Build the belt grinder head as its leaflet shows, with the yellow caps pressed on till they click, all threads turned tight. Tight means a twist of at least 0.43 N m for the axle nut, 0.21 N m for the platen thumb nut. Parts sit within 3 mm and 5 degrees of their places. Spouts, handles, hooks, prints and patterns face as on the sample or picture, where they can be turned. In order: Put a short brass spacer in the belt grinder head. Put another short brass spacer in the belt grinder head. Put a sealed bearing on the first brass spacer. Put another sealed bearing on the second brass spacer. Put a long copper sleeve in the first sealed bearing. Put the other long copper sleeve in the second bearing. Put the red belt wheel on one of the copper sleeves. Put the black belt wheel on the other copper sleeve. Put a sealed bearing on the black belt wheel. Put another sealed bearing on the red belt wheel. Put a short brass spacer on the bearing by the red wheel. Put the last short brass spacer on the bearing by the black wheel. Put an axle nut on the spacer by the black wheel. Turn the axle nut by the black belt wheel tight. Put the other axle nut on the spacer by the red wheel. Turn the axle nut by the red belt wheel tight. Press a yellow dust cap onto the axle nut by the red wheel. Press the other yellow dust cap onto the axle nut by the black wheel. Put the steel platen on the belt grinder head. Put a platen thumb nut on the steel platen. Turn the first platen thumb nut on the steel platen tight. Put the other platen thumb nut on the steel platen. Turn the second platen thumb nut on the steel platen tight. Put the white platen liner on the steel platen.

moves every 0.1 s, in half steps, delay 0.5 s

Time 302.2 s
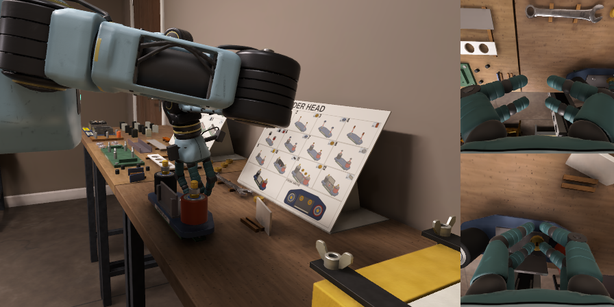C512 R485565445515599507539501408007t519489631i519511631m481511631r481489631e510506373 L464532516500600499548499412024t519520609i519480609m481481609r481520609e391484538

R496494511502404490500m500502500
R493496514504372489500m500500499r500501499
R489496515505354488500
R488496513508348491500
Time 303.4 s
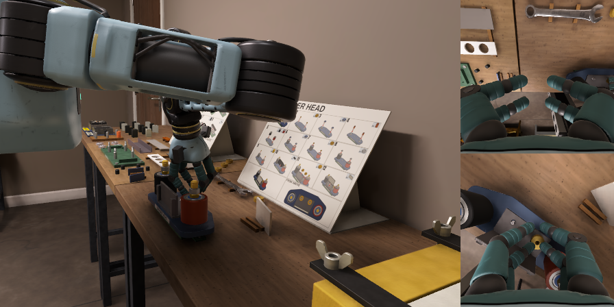C512 R481564447505597524598500478007t519489631i519511631m481511631r481489631e511501365 L464532516500600499548499412024t519520609i519480609m481481609r481520609e391484538

R495498497504460502500
hold
hold
hold
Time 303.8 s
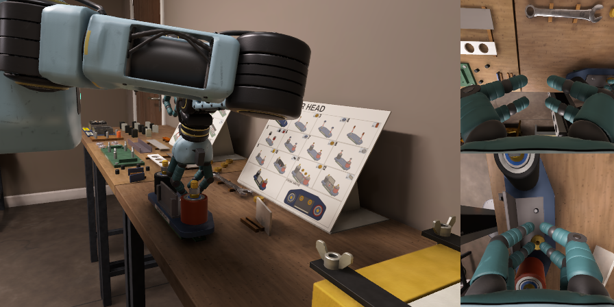C512 R478563446482595525582500558007t519489631i519511631m481511631r481489631e511501360 L464532516500600499548499412024t519520609i519480609m481481609r481520609e391484538

R499508498
R499516498500506500500
R503516500496540498500
R505512503495582497500
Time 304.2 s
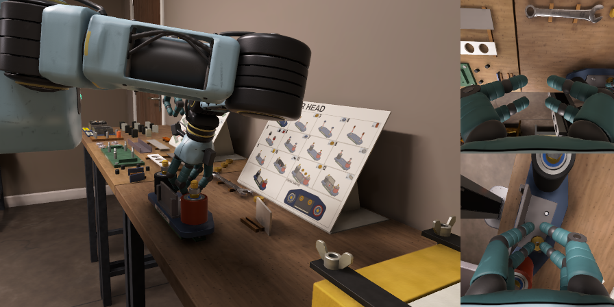C512 R478563446477594523570500571007t519489631i519511631m481511631r481489631e511501360 L464532516500600499548499412024t519520609i519480609m481481609r481520609e391484538

R511512504492620497500e501500510
R515512502490640498500r500500501
R518512500490650501500m500500501
R519510497490654501500
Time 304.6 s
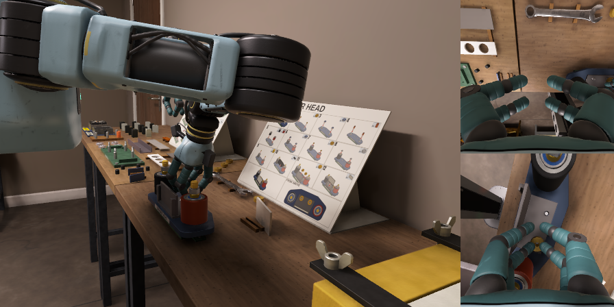C512 R478564446478595524574500567007t519489631i519511631m481511631r481489631e511501360 L464532516501600499548499412024t519520609i519480609m481481609r481520609e391484538

R519510491491658502500
R516510488491658505500r500500501
R515510484492658507500
R513510481494656508500m500501501
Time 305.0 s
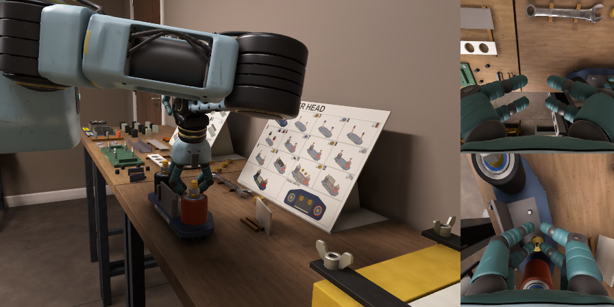C512 R480564448499597526600500504007t519489631i519511631m481511630r481489630e511501364 L464532517501600499548499412024t519520609i519480609m481481609r481520609e391484538

R507510478497656508500
R504510478497648508500m500501502
R500502482498608504500r500499501
R498494489498556501500
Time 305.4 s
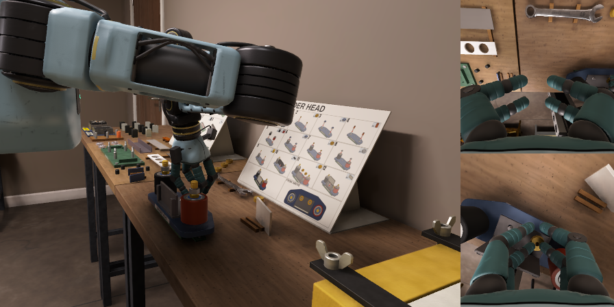C512 R484565446514598513567501426007t519489631i519511631m481511631r481489631e511505371 L464532516500600499548499412024t519520609i519480609m481481609r481520609e391484538

R497492500500484497500m500502501r500499501
R497492508502426493500e506476498
R495494512502384490500r500500499
R493496514504362489500m500500499r500501499
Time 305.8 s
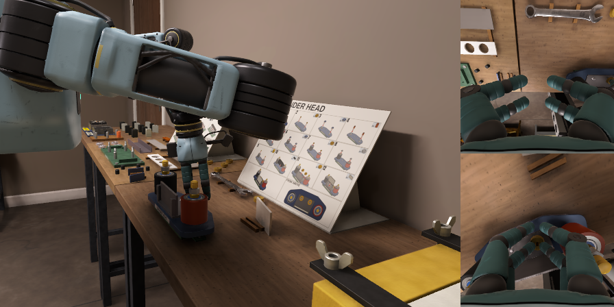C512 R485565443513599499493500400007t519489631i519511631m481511631r481489631e509510374 L464532516500600499548499412024t519520609i519480609m481481609r481520609e391484538

R491498514506352489500
R486498512508348491500
R482498507509346492500
R481498503512346495500
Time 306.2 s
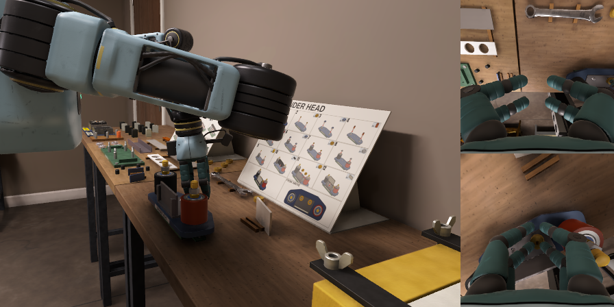C512 R484564444516599503518500402007t519489631i519511631m481512632r481488632e510507374 L464532517500600499548499412024t519520609i519480609m481481609r481520609e391484538

R480498499513344497500
R480498496514346501500
R483496493514346504500
R486498491512354505500
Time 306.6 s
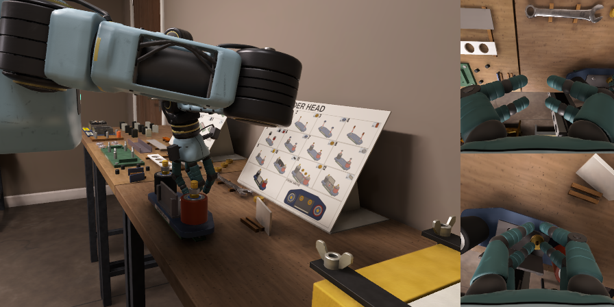C512 R483564447512597519585500448007t519489631i519511631m481512631r481488631e511503369 L464532516500600499548499412024t519520609i519480609m481481609r481520609e391484538

R491506492510394505500
R495514497505446503500
R500514500500516500500
R505512503495574497500
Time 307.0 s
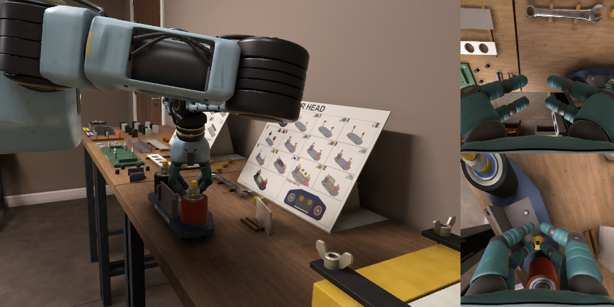C512 R479564447491596527595501531007t519489631i519511631m481512631r481488631e511501361 L464532516500600499548499412024t519520609i519480609m481481609r481520609e391484538

R510512505492618497500
R514512504489640496500e501504526
R517512501489652499500
R519512497490656501500r500500501
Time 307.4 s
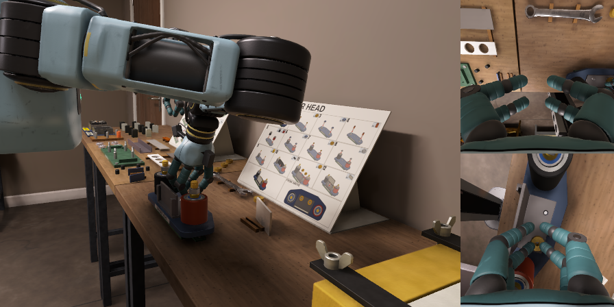C512 R478564446478595524575500567007t519489631i519511631m481511631r481488631e511502360 L464532516501600499548499412024t519520609i519480609m481481609r481520609e391484538

R518512493491658502500
R516510488493658504500
R515510484494658505500
R513510481495656507500m500500501
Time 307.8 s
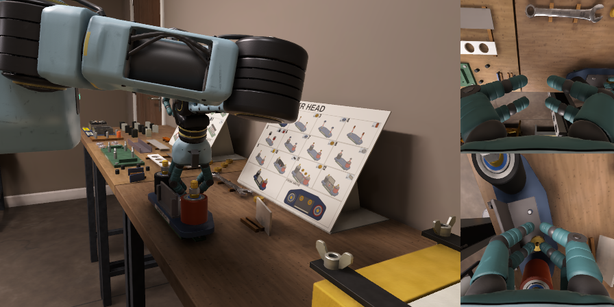C512 R480565447499597526600501503007t519489631i519511631m481511630r481488631e511502363 L464532517500600499548499412024t519520609i519480609m481481609r481520609e391484538

R507510478497656508500
R504510478497648508500
R501510483497610505500m500501501
R499510487
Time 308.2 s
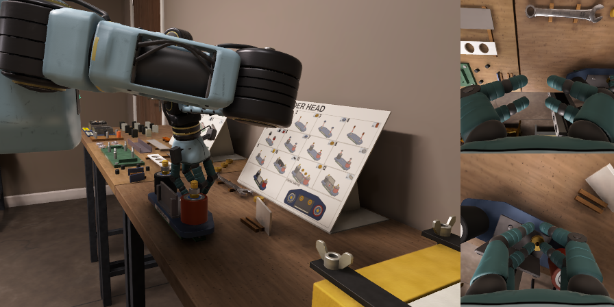C512 R484565446514598514567501426007t519489631i519511631m481511631r481489631e511505371 L464532517500600499548499412024t519520609i519480609m481481609r481520609e391484538

Rm500501501
hold
R499508496500504497500
hold
